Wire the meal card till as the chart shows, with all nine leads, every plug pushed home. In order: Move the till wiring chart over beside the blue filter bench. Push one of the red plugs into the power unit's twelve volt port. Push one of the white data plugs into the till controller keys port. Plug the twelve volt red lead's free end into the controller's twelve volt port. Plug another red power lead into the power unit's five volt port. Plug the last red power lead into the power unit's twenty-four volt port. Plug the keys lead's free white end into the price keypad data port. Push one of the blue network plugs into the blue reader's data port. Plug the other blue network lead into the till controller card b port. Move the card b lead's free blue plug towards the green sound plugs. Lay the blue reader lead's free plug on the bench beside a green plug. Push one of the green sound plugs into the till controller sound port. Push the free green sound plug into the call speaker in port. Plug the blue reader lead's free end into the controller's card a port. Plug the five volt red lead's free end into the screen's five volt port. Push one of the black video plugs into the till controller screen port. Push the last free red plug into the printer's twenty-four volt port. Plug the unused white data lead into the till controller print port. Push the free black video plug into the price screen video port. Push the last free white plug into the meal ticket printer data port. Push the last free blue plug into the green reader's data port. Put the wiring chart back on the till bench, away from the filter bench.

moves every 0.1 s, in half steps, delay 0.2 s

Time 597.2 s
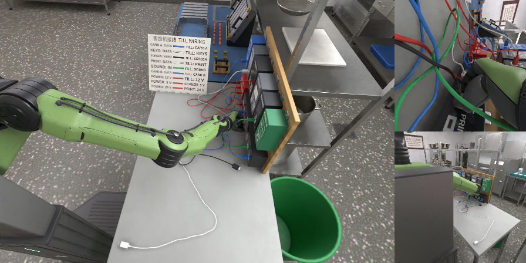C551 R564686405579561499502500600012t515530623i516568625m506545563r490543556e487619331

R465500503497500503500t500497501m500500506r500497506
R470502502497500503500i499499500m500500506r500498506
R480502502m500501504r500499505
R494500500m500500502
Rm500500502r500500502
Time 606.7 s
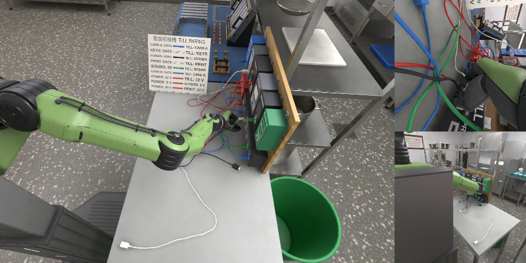C551 R556686405577563496503502600007t514531624i516560625m507545563r490543556e488616328

R508496501
R508498501501500498500
R506498500
hold
hold
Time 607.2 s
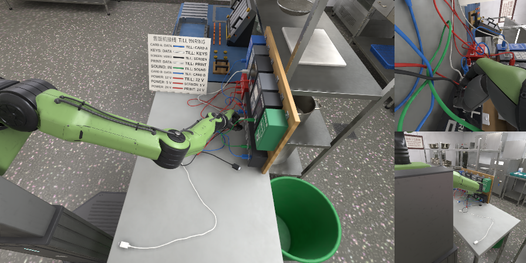C551 R559684406576565497505498600007t514531624i516560625m507545563r490543556e489615328

hold
R502500501
R504500499
R504500499
R504500499
R504500499500500500500
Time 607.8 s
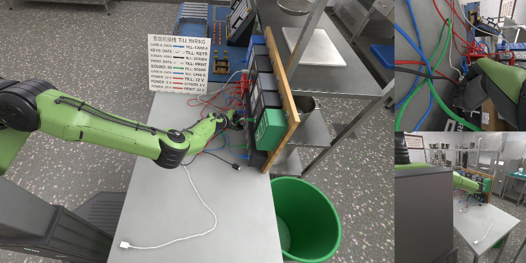C551 R559684406576565497505498600007t514531624i516560625m507545563r490543556e489616329

R504500499
hold
R503500499500500500500
hold
hold
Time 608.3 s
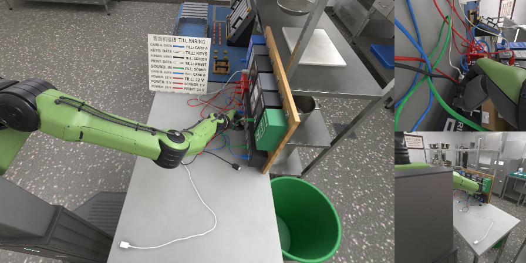C551 R560684405576565498505497600007t514531624i516560625m507545563r490543556e488616329

R504502499
R506504500
R507504498
R509504499500500500500
hold
hold
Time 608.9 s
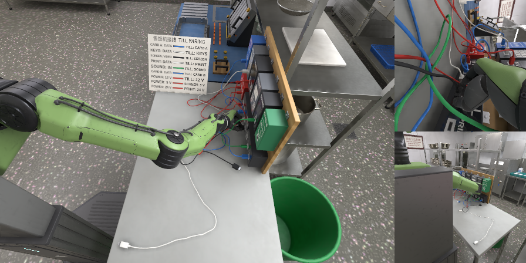C551 R561684406577564498505497600007t515531624i516560625m507545563r490543556e488618330

R509506497t504531488i505471486
R512508496500502500500t504533486i505468484
R515508494i506468484
R515506492
R518506491
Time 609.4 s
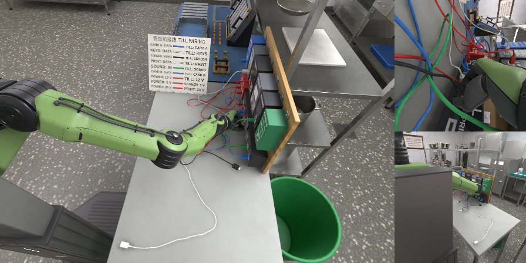C551 R561685405577564498505496600007t515531624i516560625m507545563r490543556e487619330

R518506489
hold
hold
R521508488t504538482i508463479
R522508486t504539481i508462478
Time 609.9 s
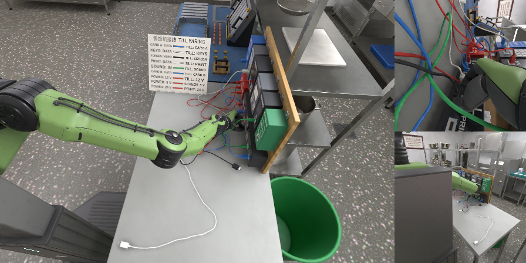C551 R562685405577564499505496600006t515531624i516560625m507545563r490543556e487619330

R519508487t505540480i508461477
R515504486499502497500
hold
R516504489498502499500t505538481
hold
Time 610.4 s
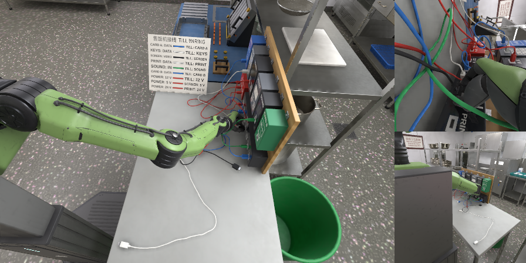C551 R563685405577564499505496600006t516532624i516561626m507545563r490543556e487619330

hold
R506504496t503535483i507462479
R497502501t502525490i504473488
Rt501509497i501490497
Rt501500500i500501500
R501500498t501498500i500502500
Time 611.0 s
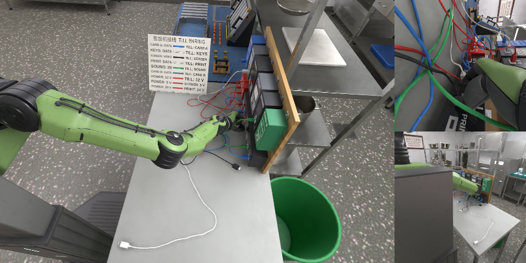C551 R563685405577564498505496600007t515532624i516562626m507545563r490543556e487619330

Rt501497500i500503500
R500502500t500496500i500503500
Rt500495500i500505499m500499505r500498504
Rt499497500i499503499m500498507r500497506
R497498501m500498508r500497507
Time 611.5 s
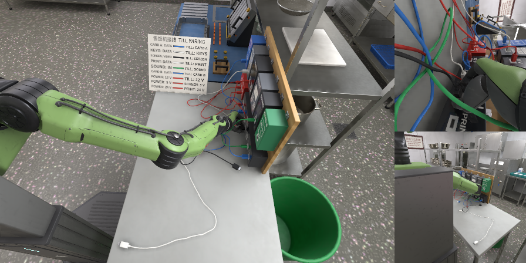C551 R563686405577564498506497600014t516527624i516567626m507544564r490543557e487619330

R498498499m500500506r500499506
Rm500500502r500500504
R489500502499500502500m500501502
R475500504r500500501
R473500504497500503500m499501502r500500501
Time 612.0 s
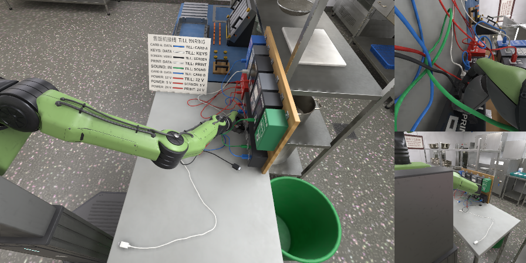C551 R562686405576564498506497600016t515525624i515569625m507543572r490540565e487619330

R476500502
R485500501
hold
hold
Rt500503500i500497500
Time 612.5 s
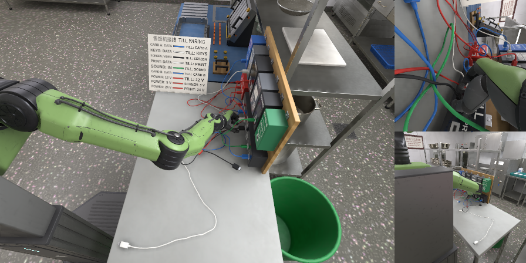C551 R557686406575566497506499600016t515525624i515569625m506544574r490540566e488617328

hold
Rt500503500i500497500
Rt500503500i500496500
hold
Rt499503500i500496500
Ri500496500
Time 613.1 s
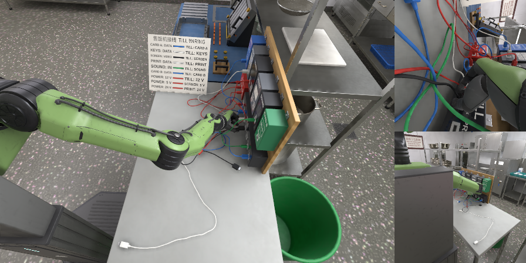C551 R557686406575566497506498600009t516530624i515564625m506544574r490540566e488617328

Rt499503500i500496500
Ri500496500
Rt500503500i500496500
Rt500503500i500496500
Rt500504500i501496500
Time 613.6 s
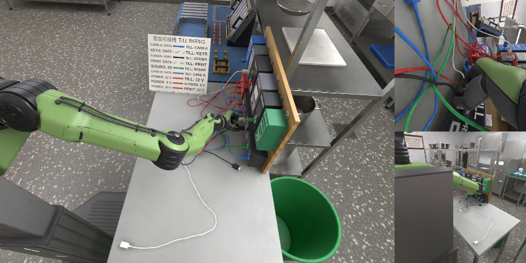C551 R557686406575566497506498600004t515532624i516559625m506544574r490540566e488617328

Rt500504500i501495500
Rt500499500i501495500
Rt499500500i500496500
Rt500507498i501494498m500500499r500500499
Rt501515495i502490495m501500497r500500497
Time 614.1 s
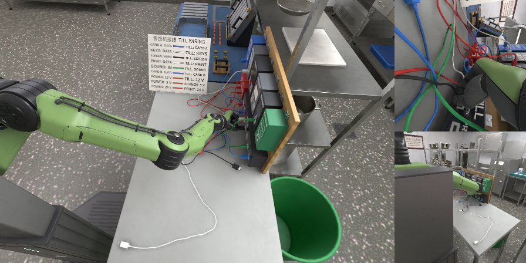C551 R557686406575566497506498600000t515534624i517553626m506544574r490540566e488617328

Rt501520493i503483492
R500500500t501514496i502487495m500500497r500500497
Rt500509498i501491497m500500497r500500497
Rm500500497
Rm500500497r500500497
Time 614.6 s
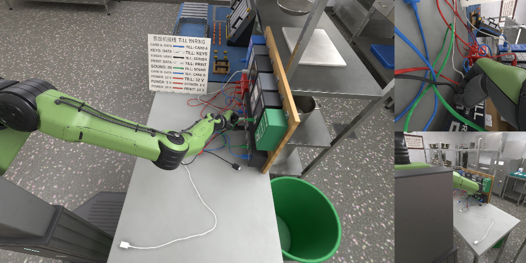C551 R557686406576565497506498600000t516536624i517554626m506544571r490540563e488617328

Rm500500497r500501497
Rt500511497i501488496m500500497
R503498497t500508498i501491497m500500497r500501498
R506496496t500509497i501490496m500500497r500501498
R510496495t500511496i502487495m500501498
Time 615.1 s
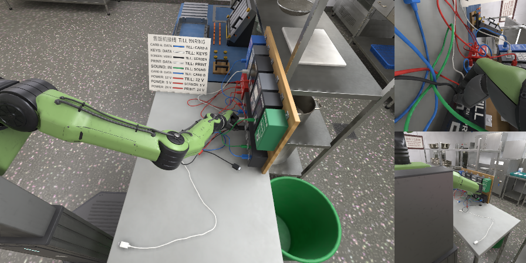C551 R557686406575566497506498600000t516537625i517554626m506544566r490541558e488617328

R513500494t500513496i502486495r500501499
R513502492t500515495i503484494r500501499
R516502491t500517494i503482493m500500499
Rt499518493i502481492
hold
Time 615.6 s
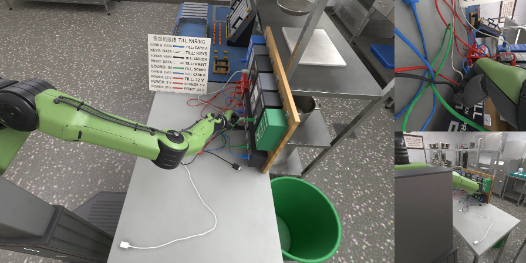C551 R557685405575566498505498600000t518537625i519554626m506545563r490543556e488616328

hold
hold
hold
R520500498
R522500499
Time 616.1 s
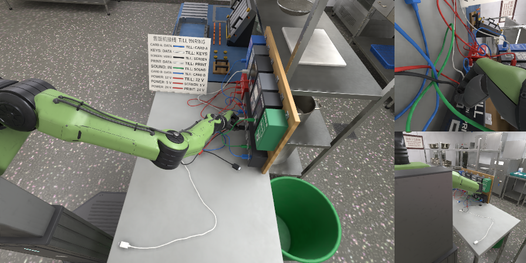C551 R557685405575566497505498600000t514539624i518551625m506545562r490543556e489616328

R524500498
R527500496501500498500
hold
hold
hold
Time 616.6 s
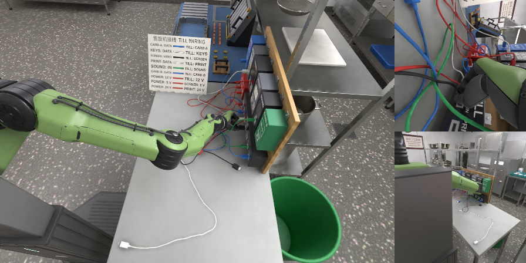C551 R557685405575566498505498600000t514538624i518550625m506545562r490543556e488616328

R528504499t503520492i502482491
R527506503501500496500t503521492i503483491
R527504503i502484492
R527502501
R530502499501500498500
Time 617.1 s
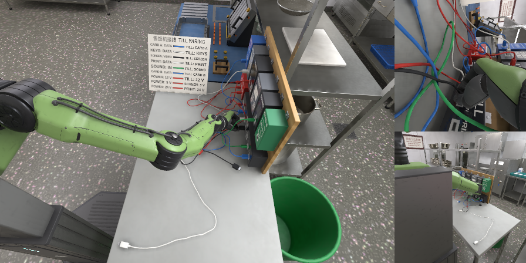C551 R558686405576565497506498600000t515537624i518546623m506545562r490543556e487618329

R527502501
R528500499
hold
R527500496
R527502496
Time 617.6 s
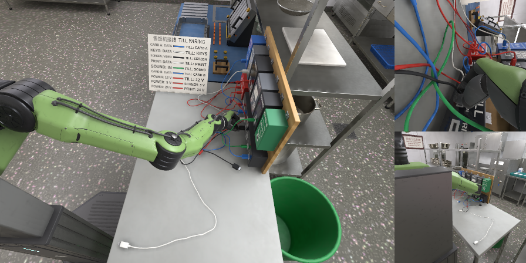C551 R558686405576565497506497600000t515537624i519546623m506545562r490543556e487619329

hold
R528504499
hold
R526500498
hold
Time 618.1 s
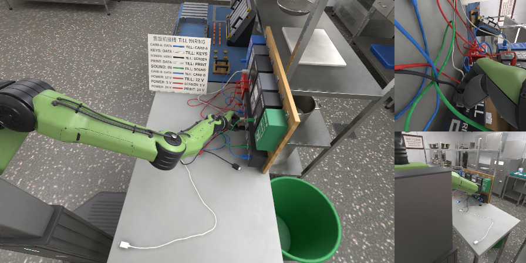C551 R558686405576565497506497600000t516537624i518546623m506545562r490543556e487619329

hold
R527502501
R526502505
R525502506
R525502508501498498500
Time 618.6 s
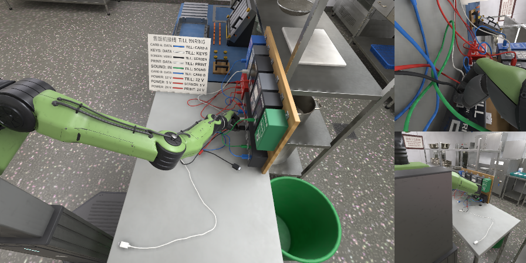C551 R558686405576565496507497600000t516537624i518546623m506545562r490543556e487620329

R525502506
R522502503i502486493
R510500495499496502500t501517494i501493496m500500503r500499502
R496500486496496505500t500505498i499506500m500499506r500499505
R494500487t500495500i498515502m500499510r500496507
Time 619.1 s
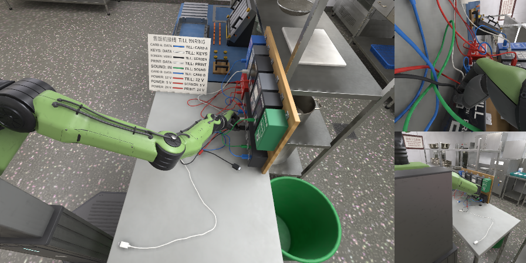C551 R558686406576565496507498600000t515537624i518547624m506545563r490543556e487619329

Rt500491501i498514501m500499508r500498508
R494496498i497513501m500500506
Ri498505500m500500502
R499500502t500499500i499500500
R496494501499500502500
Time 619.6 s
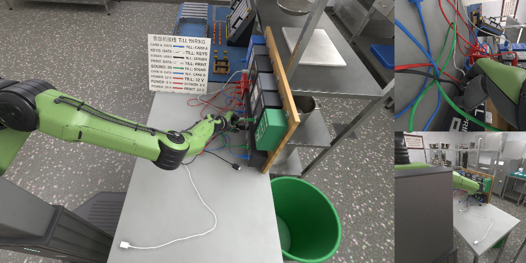C551 R557686404575566496506500600008t515531624i515565625m507544574r490540566e489615328

R490486499
R481476500497502501500
R472470503496504501500
R454460506493508496500
R434450503491514490500
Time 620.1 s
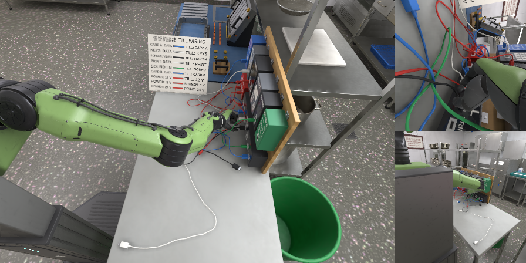C551 R554682404575566494507501600007t515531624i515563625m507543574r490540566e491610327

R411448500493518483500e520386566
R398452495497518478500t500497500i500503500
R413458488500518481500t500493500i500506500
R436464483503516486500
R448474487507518498500t500496500
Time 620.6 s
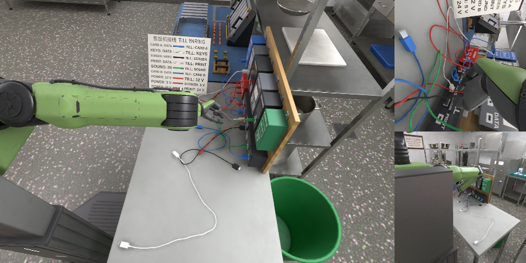C551 R531668404581554479522503597011t515528624i515565625m507544574r490540566e496588337

R449486495513520506500
R444506498510518514500
R442520495505514516500
R446530480499512515500
R450530460494510511500
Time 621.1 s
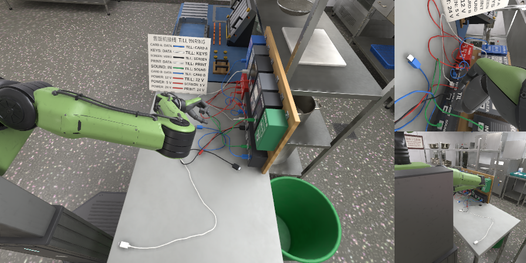C551 R516667401573561471538499593017t515524624i515569625m507544574r490540566e491608327

R455528445493510508500
R460526436492510506500
R462524430490510505500
R463522428488510504500
R464520437490510505500
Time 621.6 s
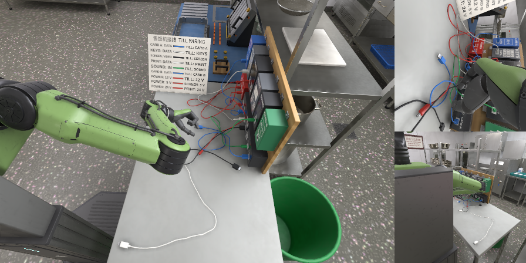C551 R505674388567564461545506589017t515524624i515569625m507543574r490540566e489612323

R465518448494508506500
R475512466498506506500
hold
hold
R499500502
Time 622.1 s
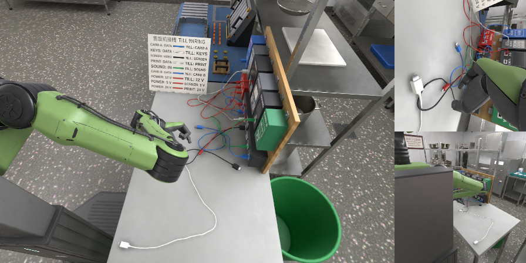C551 R497678374561564454551513585017t515524624i515569625m507543574r490540566e488612317

hold
R500494500
R500486500e500484500
R500474500e500474500
R500462500e502462501
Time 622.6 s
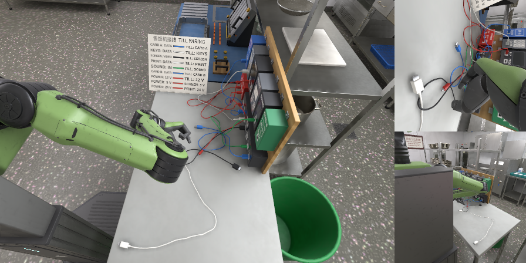C551 R497678374561564453551513585017t515524624i515569625m507544574r490540566e488613317

R500452500e501454503
R500444500e505448504
R500444500e504448506
R502448501e503452503
R503454499e502454501
